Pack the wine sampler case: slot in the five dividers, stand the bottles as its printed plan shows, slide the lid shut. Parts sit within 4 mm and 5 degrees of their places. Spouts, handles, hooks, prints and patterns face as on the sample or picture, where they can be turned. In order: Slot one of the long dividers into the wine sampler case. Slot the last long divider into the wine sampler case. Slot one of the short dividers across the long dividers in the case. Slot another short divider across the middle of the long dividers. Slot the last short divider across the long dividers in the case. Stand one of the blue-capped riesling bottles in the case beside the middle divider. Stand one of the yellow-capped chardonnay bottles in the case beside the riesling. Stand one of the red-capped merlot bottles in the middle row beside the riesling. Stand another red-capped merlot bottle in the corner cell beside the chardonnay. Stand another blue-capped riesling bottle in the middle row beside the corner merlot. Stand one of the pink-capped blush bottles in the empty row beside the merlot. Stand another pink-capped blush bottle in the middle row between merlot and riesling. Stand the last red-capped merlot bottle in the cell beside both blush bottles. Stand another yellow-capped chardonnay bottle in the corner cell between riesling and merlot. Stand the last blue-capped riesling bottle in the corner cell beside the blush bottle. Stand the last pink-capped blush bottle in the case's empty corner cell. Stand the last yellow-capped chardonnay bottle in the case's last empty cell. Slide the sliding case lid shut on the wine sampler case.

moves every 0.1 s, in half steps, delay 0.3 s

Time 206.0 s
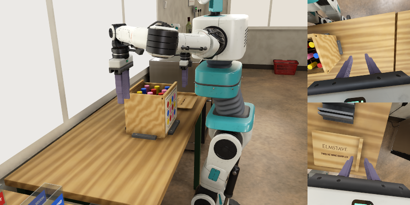C520 R547636701500600500530500595044e617543703 L467596520500600500470500405049e504529455

R500544500
R499540502500500500494
R500532500
R500524500e493506500
R500512500
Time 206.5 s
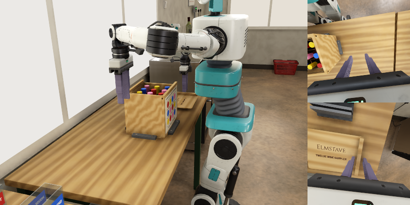C520 R547646701500600500530500595028e612542705 L467596520500600500470500405049e504529455

hold
hold
R500500500500500500472
hold
hold
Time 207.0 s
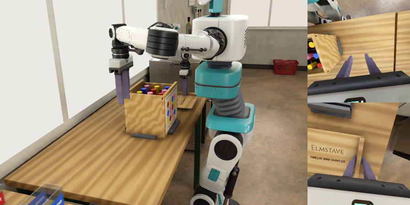C520 R547650701500600500531500595028e611543705 L467596520500600500470500405049e504530455

hold
hold
hold
R500486500
R498468499
R493442496
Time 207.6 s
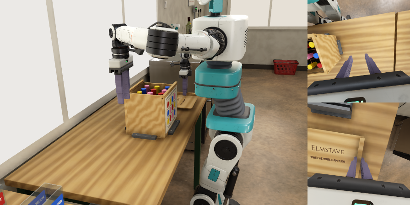C520 R547650701500600500531500595015e611543705 L467596520500600500470500405049e504530455

R489420491
R483406490
R479402488
R473402482
R466408475
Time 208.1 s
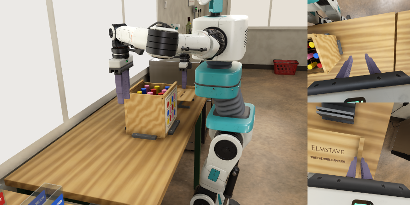C520 R545633700500600500530500595015e616543703 L467596520500600500470500405049e504530455

R455420466
R446436461
R451458464
R463476471
R473486479
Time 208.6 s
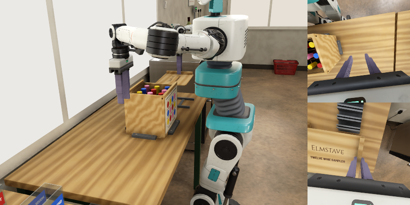C520 R534609692500600501530499595015e607539706 L467596520500600500470500405049e504530455

R478492482
R477494472
R475492464
R480494467
R486496473
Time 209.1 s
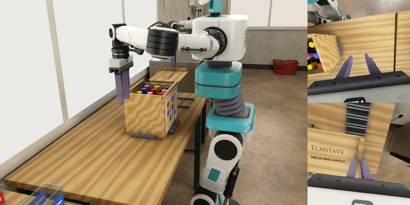C520 R526605685501600500531499595015e597535707 L467596520500600500470500405049e504530455

R494498483
R498500492
hold
hold
hold
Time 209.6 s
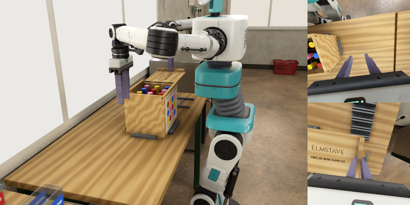C520 R523604679501600500531499595015e592533707 L467596520500600500470500405049e504530455

R499498497499500502500
R500498493
R498498492
R496496491
R497496489
R497498489
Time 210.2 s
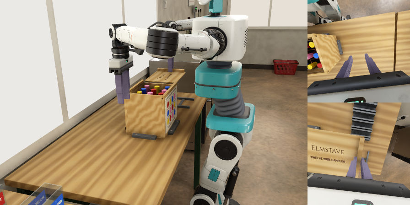C520 R522604678500600500530500595015e592533707 L467596520500600500470500405049e504530455

R497498489
R497500489
R497500489
R497500489
R496498491
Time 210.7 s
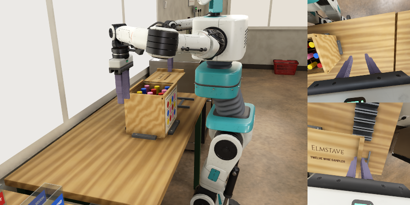C520 R521604675500600500531500595015e589533707 L467596520500600500470500405049e504530455

R498498492
R498500492
R497500489
R498500492
hold
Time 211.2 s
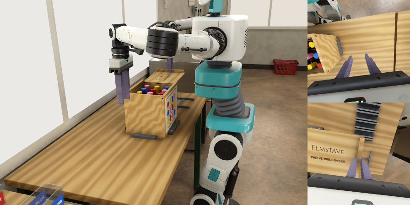C520 R521604672500600500531500595015e587532707 L467596520500600500470500405049e504530455

hold
R500498500
hold
R498498492
R492500479
R487500460
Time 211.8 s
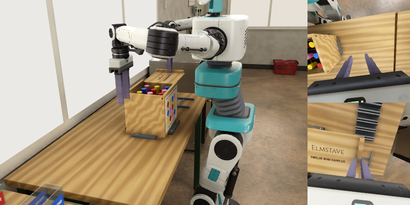C520 R520604671500600500530500595015e587532707 L467596520500600500470500405049e504530455

R482500440
R477500428
R475500425
R475500425
R475500427
